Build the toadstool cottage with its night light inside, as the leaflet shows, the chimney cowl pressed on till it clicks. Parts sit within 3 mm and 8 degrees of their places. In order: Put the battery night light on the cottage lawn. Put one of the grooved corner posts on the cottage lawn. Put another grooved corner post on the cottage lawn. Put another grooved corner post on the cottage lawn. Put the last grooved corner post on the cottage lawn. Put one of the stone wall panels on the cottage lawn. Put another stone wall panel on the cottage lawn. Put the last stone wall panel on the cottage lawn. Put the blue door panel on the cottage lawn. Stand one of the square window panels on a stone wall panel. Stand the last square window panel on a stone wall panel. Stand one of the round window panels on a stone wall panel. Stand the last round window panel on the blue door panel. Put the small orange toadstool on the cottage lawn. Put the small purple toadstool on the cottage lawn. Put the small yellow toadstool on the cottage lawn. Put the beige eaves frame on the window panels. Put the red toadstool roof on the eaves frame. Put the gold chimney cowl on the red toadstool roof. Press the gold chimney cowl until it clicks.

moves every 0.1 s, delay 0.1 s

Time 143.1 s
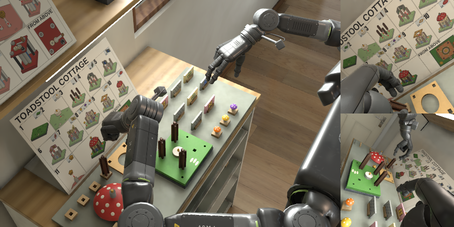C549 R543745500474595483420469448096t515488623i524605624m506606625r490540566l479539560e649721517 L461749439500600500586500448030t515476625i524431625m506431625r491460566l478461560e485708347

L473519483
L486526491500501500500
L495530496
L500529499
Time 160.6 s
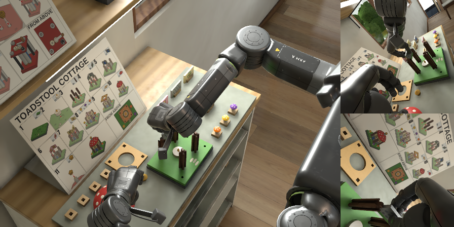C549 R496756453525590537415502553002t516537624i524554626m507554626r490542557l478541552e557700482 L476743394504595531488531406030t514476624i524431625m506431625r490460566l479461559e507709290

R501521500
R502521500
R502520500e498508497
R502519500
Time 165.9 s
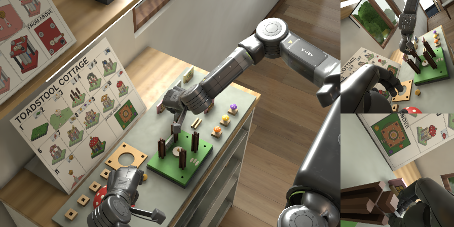C549 R506777492523591536416500554003t515537625i524555626m506555626r490540566l478539559e578709505 L476743394504595531488531406030t514476624i524431625m506431625r490460566l479461559e507708289

Rt501509497i499495498
R502495500r500500497
R501487500r500500497l501500497
R501481500500498500500
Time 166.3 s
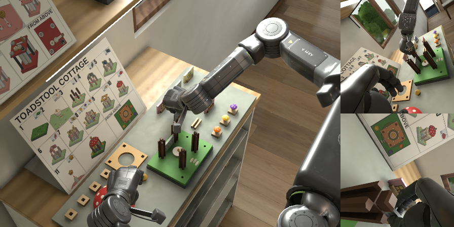C549 R506775492523591536416500554002t515538624i524555626m506555625r490540562l479539556e578708506 L476743394504595531488531406030t514476624i524431625m506431625r490460566l479461559e507708289

R501480500500496500500r500500497
R501480498500491500500m500496498r500501498l500501498
R500478496500486500500
R498477493500483500500e512484507
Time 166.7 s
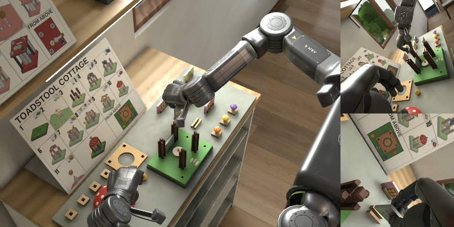C549 R506767491519590538410500543002t515538624i524555626m507555625r490540559l479540553e581704508 L476743393504595531488531406030t514476624i524431625m506431625r490460566l479461559e507708289

R495479490500482501500t501508498r500501499l500501499e508485504
R492481486499481501500
R490483483499481500500
R488483480500481500500r500501499
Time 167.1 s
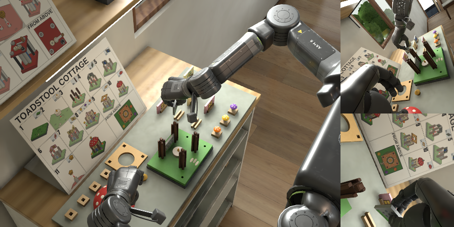C549 R502760485508591541402500518002t515538624i524555626m507555625r490541558l479541552e584699509 L476743393504595531488531406030t514476624i524431625m506431625r490460566l479461559e507708289

R486486477500481500500
R486488475500481500500
R487490475499481500500e495493496
R490490475499481501500
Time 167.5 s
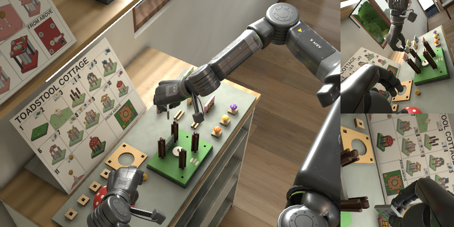C549 R495755475497591542400501491002t515538624i524555626m507555625r490542558l479541552e581696507 L476743393504595531488531406030t514476624i524431625m506431625r490460566l479461559e507708289

R494490476500482501500
R497490474500481501500
R500490475499481500500
R503490475499481500500
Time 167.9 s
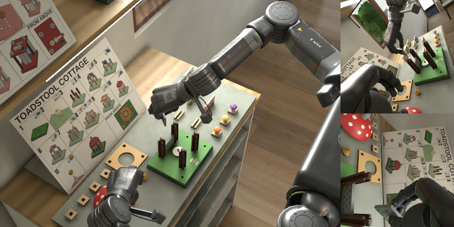C549 R493751465485591540406500465002t515538624i524555626m507555625r490542558l479541552e581695506 L476743394504595531488531406030t514476624i524431625m506431625r490460566l479461559e507708289

R506490475500481500500
R510490472500481500500
R514489469499482500500e502493500
R517489468499482500500e503490500
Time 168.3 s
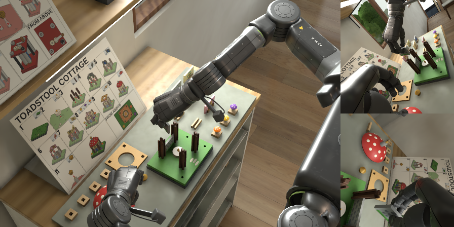C549 R496747453475591534419500442002t515538624i524555626m507555625r490542558l479541552e582693507 L476743394504595531488531406030t514476624i524431625m506431625r490460566l479461559e507708289

R517490469500481501500
R515495474500481500500
R511496481499482500500
R508501488499484500500
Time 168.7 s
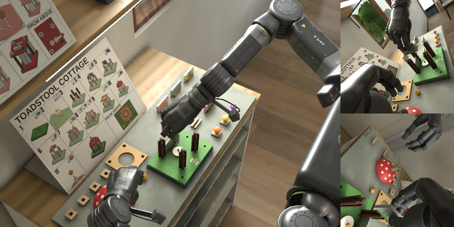C549 R501745442467591527437500422002t515538624i524555626m507555625r490542558l479541552e582691507 L476743393504595531488531406030t514476624i524431625m506431625r490460566l479461559e507708289

R505506495499489500500
R503506499500494500500
hold
R501500500500499500500
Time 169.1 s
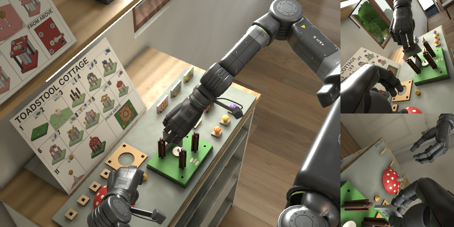C549 R502747440464591523446500416002t515538624i524555626m507555625r490542558l479541552e583693508 L476743394504595531488531406030t514476624i524431625m506431625r490460566l479461559e507708289

hold
Rt502508497
hold
R501500501
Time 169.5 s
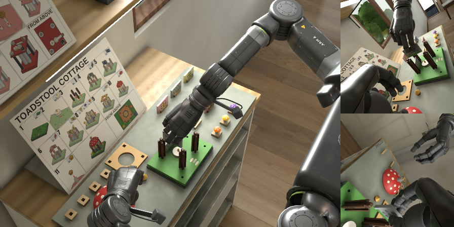C549 R502747440464591523446500416002t515538624i524555626m507555625r490542558l479541552e583693507 L476743393504595531488531406030t514476624i524431625m506431625r490460566l479461559e507708289

R501503501500501501500
R500505501
R501505501500501500500
R501503501500501500500
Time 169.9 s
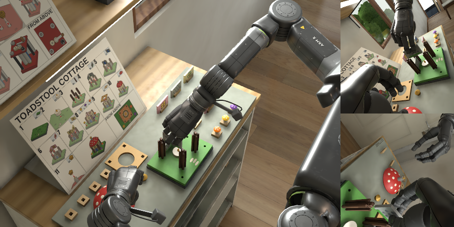C549 R501749440464590523445499416002t516538624i524555626m507555625r490542558l479541552e583694508 L476743394504595531488531406030t514476624i524431625m506431625r490460566l479461559e507708289

R501502501
R501502500
R501503500
R502504500
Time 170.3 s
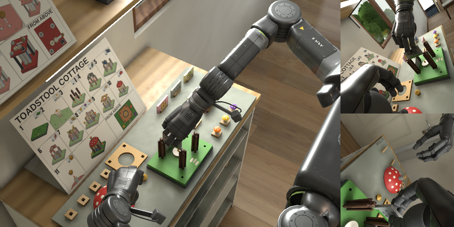C549 R501750440464590523445499417002t516538624i524555626m507555625r490542558l479541552e582695508 L476743394504595531488531406030t514476624i524431625m506431625r490460566l479461559e507708289

R502505501
R502504501
hold
R501499500
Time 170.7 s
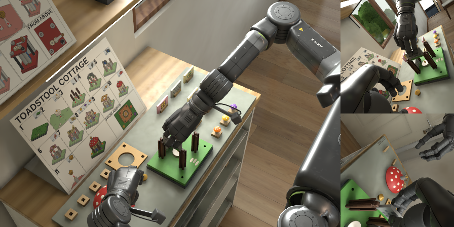C549 R501752440464590523445499417002t516538624i524555626m507555625r490542558l479541552e582696508 L476743394504595531488531406030t514476624i524431625m506431625r490460566l479461559e507708289

R501499500
hold
R501503500
R501510500
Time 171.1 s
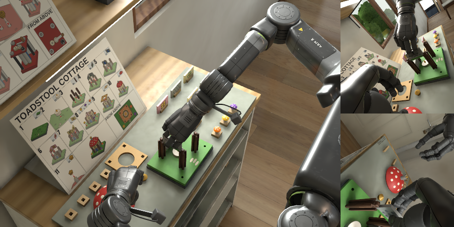C549 R501753440464590523445499417002t516538624i524555626m507555625r490542558l479541552e582697508 L476743394504595531488531406030t514476624i524431625m506431625r490460566l479461559e507708289

R502517501e498509500
R502521501e498510500
R502522500
R501521500
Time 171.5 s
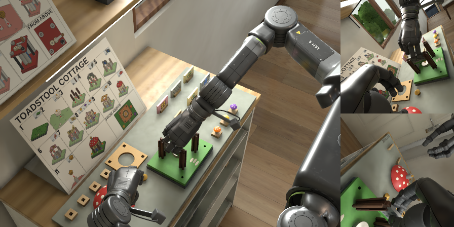C549 R501761440464590523445499417002t516538624i524555626m507555625r490542558l479541552e581701508 L476743394504595531488531406030t514476624i524431625m506431625r490460566l479461559e507709289

R501522500
R501520500
R501517500
R501512501
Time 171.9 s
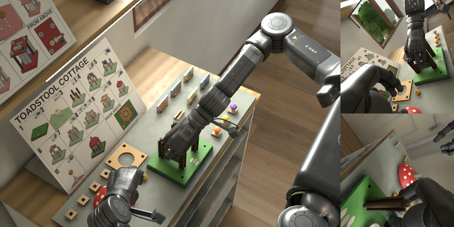C549 R501770440464590523445500417002t516538624i524555626m507555625r490542558l479541552e580707507 L476743394504595531488531406030t514476624i524431625m506431625r490460566l479461559e507709289

R501506501
hold
R502499500
hold
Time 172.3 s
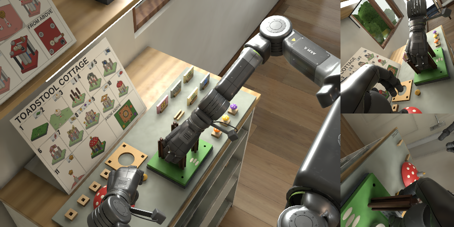C549 R501771440464590523445499417002t516538624i524554626m507555625r490542558l479541552e581708507 L476743394504595531488531406030t514476624i524431625m506431625r490460566l479461559e507709289

hold
Rt501504499i499497499m500498499
Rt500501500i500499500m500499500
Rt500499500i500501500m500501500
Rt500499500i500502500m500502500
Rt500498500i500503500m500503500
Rt500497500i500503500m500503500
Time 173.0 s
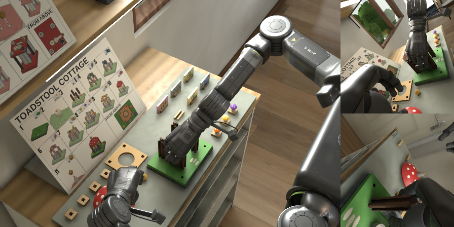C549 R501771440464590523445500417006t515536624i524557626m507557625r490542558l479541552e581708507 L476743394504595531488531406030t514476624i524431625m506431625r490460566l479461559e507709289

Rt500493500i500509500m500508500r500500502l500500502
Ri500507500r500497503l500500503
Rt500496500i499505500r500499506l500499503
Rm499502500
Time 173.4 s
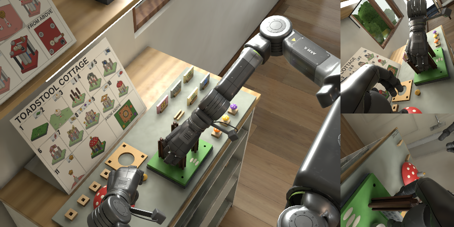C549 R501771440464590523445499417020t515529624i524564626m507564625r490540561l478541555e581708507 L476743394504595531488531406030t514476624i524431625m506431625r490460566l479461559e507709289

Rl500500502
Rr500500502l500500502
R501494500r500500502
R501483500l500500502
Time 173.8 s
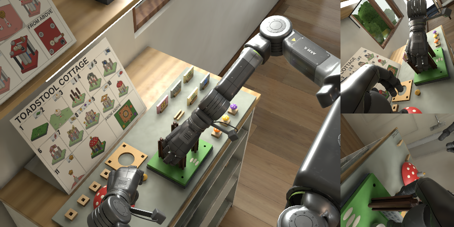C549 R501771440464590523445500417021t515529624i524564626m506565625r490541565l478540557e581708507 L476743394504595531488531406030t514476624i524431625m506431625r490460566l479461559e507709289

R501470500r500500501
R501458501e503469500
R502455504500502500500l501499501
R502462511500506500500
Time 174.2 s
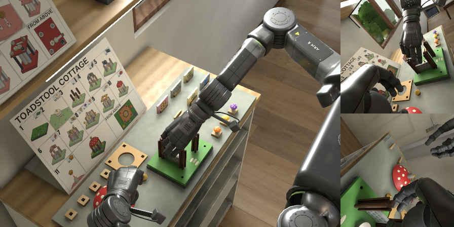C549 R501756441464590524444499417021t515529624i524564626m506565625r490541566l478540559e582697508 L476743393504595531488531406030t514476624i524431625m506431625r490460566l479461559e507708289

R502475519500510500500
R501486527500515500500
R501495531500518500500
R501499532500519500500
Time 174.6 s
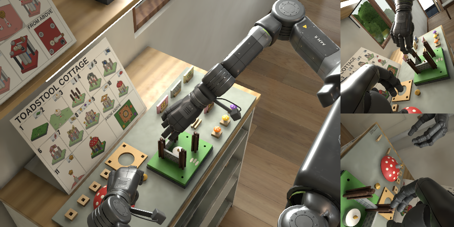C549 R502750451469590530429499429021t515529624i524564626m506565625r490540566l479539559e587694510 L476743394504595531488531406030t514476624i524431625m506431625r490460566l479461559e507708289

R501501533500519500500
R501502533500519500500
R502502534500519500500e508500504
R502501533500519500500
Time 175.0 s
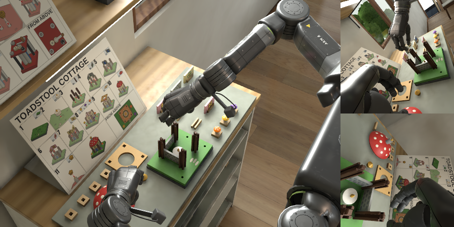C549 R502751464479591536413499450021t515529624i524564626m506565625r490540566l479539559e590695512 L476743394504595531488531406030t514476624i524431625m506431625r490460566l479461559e507708289

R501501534500519500500
R501502534500519500500
R501502535501519500500
R502501534501519500500
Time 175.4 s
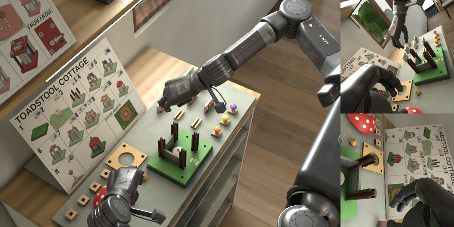C549 R502752478489591541403499475021t515529624i524564626m506565625r490540566l479539559e593696513 L476743394504595531488531406030t514476624i524431625m506431625r490460566l479461559e507708289

R502501534500519500500
R501501534500519500500e500500500
R501502534500519500500e497498498
R501501533501519500500
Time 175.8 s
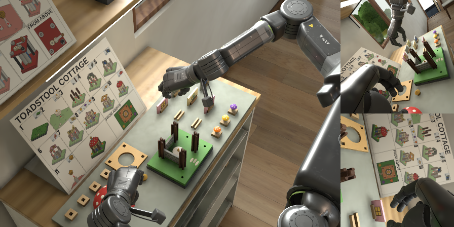C549 R503753492501591542400500503021t515529624i524564626m506565625r490540566l479539559e593697514 L476743394504595531488531406030t514476624i524431625m506431625r490460566l479461559e507708289

R501501534500519500500
R501502534500519500500
R501501535500519500500
R502502534501519500500
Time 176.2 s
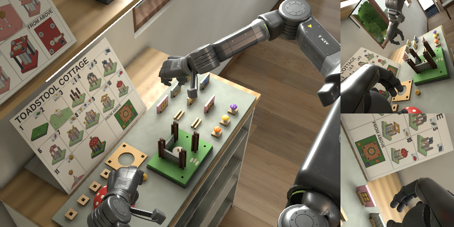C549 R503754506512591540404500529021t515529624i524564626m506565625r490540566l479539559e592698513 L476743394504595531488531406030t514476624i524431625m506431625r490460566l479461559e507708289

R502504532501519500500
R501507528500518500500
R501515522500514500500e491505496
R501527515500507500500
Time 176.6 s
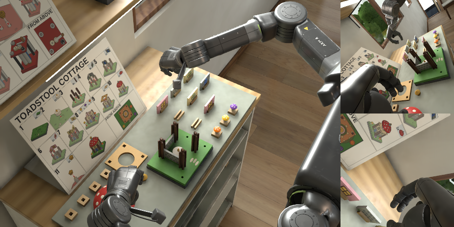C549 R503757518522591535415500552021t515529624i524564626m506565625r490540566l479539559e588700512 L476743394504595531488531406030t514476624i524431625m506431625r490460566l479461559e507708289

R502536509
R502538504
R502535501
R501528499
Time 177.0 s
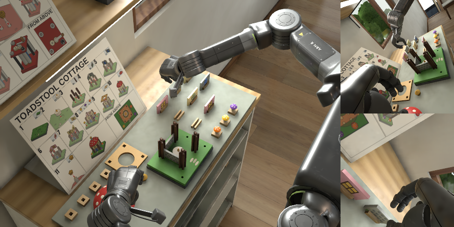C549 R503772520523591535416500554021t515529624i524564626m506565625r490540566l479539559e587707511 L476743394504595531488531406030t514476624i524431625m506431625r490460566l479461559e507708289

R501519500
R501508500
Re499498500
hold
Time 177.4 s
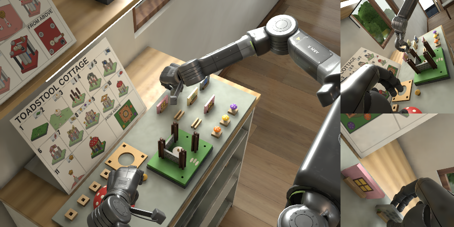C549 R503778520523591535415500553021t515529624i524564626m506565625r490540566l479539559e586710511 L476743394504595531488531406030t514476624i524431625m506431625r490460566l479461559e507708289

hold
hold
Rt500505500i500494500m500495500
hold
Rt500505500i500493500m500495500
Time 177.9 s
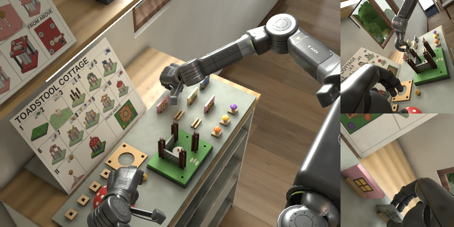C549 R503777520523591535415500553016t515531624i524562626m506563626r490540566l479539559e586709511 L476743394504595531488531406030t514476624i524431625m506431625r490460566l479461559e507708289

Rt500505500i500493500m500494500
Rt500504500i500493500m500495500
Rt500505500i500493499m500494500
Rt499500500i500498499m500494500
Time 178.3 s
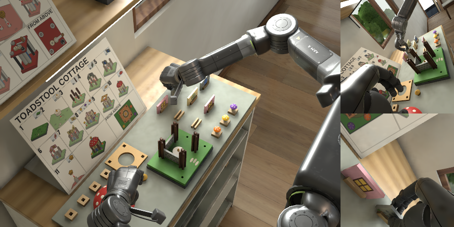C549 R503777520523591535415500553004t515536625i524555627m506556626r490540566l479539559e586709511 L476743394504595531488531406030t514476624i524431625m506431625r490460566l479461559e507708289

Rt500502499i499496498m500499499
Rt500507497i498494498m500499498r500500499l500500499
Rt501509497m500499498r500500497l500500497
R502495500m500498499
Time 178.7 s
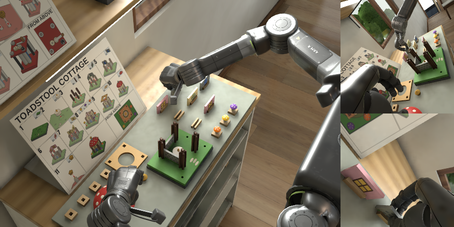C549 R503778520523591535415500553003t515537624i524554626m506555625r490540565l479539559e586709511 L476743394504595531488531406030t514476624i524431625m506431625r490460566l479461559e507708289

R502488500i499493498m500497499r500500497
R501483500500499500500r500500497l501501498
R501484499500497500500l501501498
R502487497500492500500r500500497l500501498
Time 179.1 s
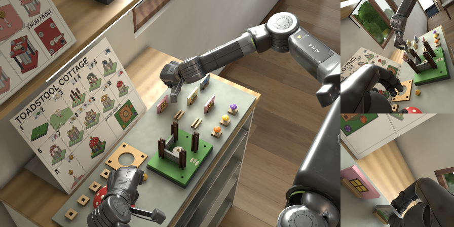C549 R503773520522591536415500553002t515537624i524553626m506555625r491540561l479540556e587707512 L476743394504595531488531406030t514476624i524431625m506431625r490460566l479461559e507708289

R503489492500486500500
R504488487500483501500i498495498r499501498l500500498
R505486479500481501500e514489506
R506485473500481500500
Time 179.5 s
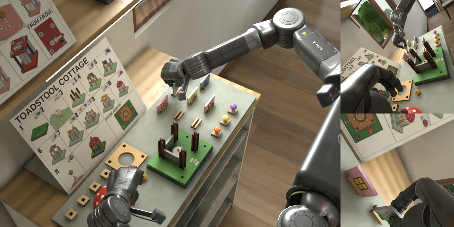C549 R504769516514591540406500535002t515537624i524553626m506555625r490541559l479540553e593704514 L476743394504595531488531406030t514476624i524431625m506431625r490460566l479461559e507708289

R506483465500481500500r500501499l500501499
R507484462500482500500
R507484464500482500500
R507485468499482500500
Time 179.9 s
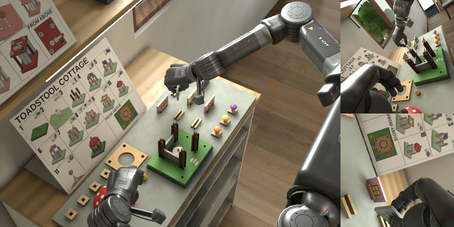C549 R506762502503590543400499509002t515537624i524553626m506555625r490542558l478541552e597700516 L476743394504595531488531406030t514476624i524431625m506431625r490460566l479461559e507708289

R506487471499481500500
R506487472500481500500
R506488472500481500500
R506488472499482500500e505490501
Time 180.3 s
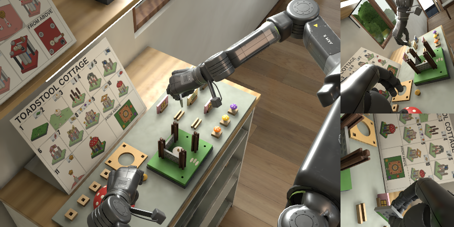C549 R507757490492590542402500482000t515538624i524552626m506554625r490542558l478541552e600698517 L476743394504595531488531406030t514476624i524431625m506431625r490460566l479461559e507708289

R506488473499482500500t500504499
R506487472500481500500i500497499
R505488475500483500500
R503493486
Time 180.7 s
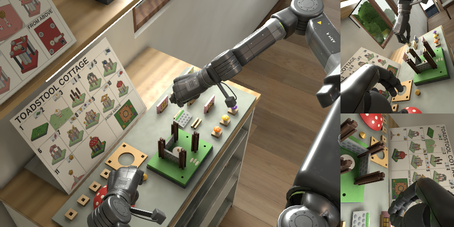C549 R509752478481590539410500457000t515541623i524550625m506552624r490542558l478541552e602695517 L476743394504595531488531406030t514476624i524431625m506431625r490460566l479461559e507709289

Ri499497499
hold
R501499501500500500500t500501500i499498499m500501500
Rt500498501i500502501m500500499
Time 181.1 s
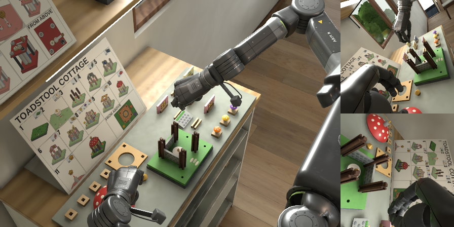C549 R509751476480590537412500453000t515541623i524550625m506552624r490542558l478541552e602694517 L476743394504595531488531406030t514476624i524431625m506431625r490460566l479461559e507709289

Rt500487503i502516504m499493492
Rt500471504i498537504m499486474r500500502l501499501
Rt501458501i495543500m500490459r500500504l501499504
Rt501463498i492537495m501497464r500499504l500499503
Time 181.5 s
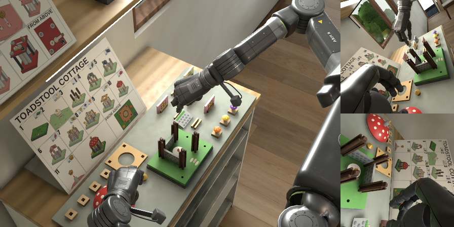C549 R509751476480590538412500453021t515522627i524575630m505541606r490542559l479541553e602694517 L476743394504595531488531406030t514476624i524431625m506431625r490460566l479461559e507709289

Rt500474496i495521496m501505477r500497504l500499506
Rt499486496i495511496r500498504
Rl501499503
Rt500497499l500500501
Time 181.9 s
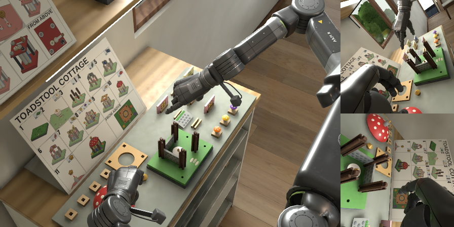C549 R509751476480590538412500453070t515488623i516604624m506544574r490539565l479539559e602694517 L476743394504595531488531406030t514476624i524431625m506431625r490460566l479461559e507709289

Rr500501501
Rt500506502i500495502r500501501
Rt500514502i500486502
Rt500516500i500483497
Rt500512497i500488496
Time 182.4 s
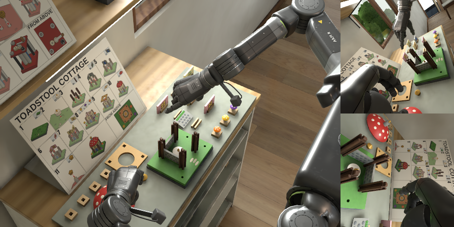C549 R509751476480590538412500453057t515497625i515595626m506544574r490540566l478539560e602694517 L476743394504595531488531406030t514476624i524431625m506431625r490460566l479461559e507709289

Rt500508493i500492489
Rt500510486
Rt501509486i500496492
Rt500505491i501496492
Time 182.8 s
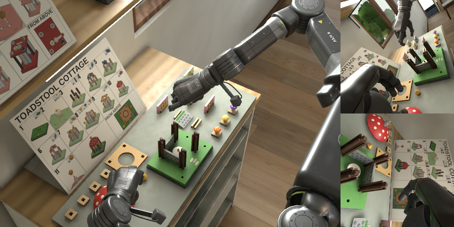C549 R509751476480590538412500453036t515512614i515583615m506544574r490540566l478539560e602694517 L476743394504595531488531406030t514476624i524431625m506431625r490460566l479461559e507709289

Rt499501499i500497498
Rt500500499i500499498
Ri500499498
R501495500499502501500
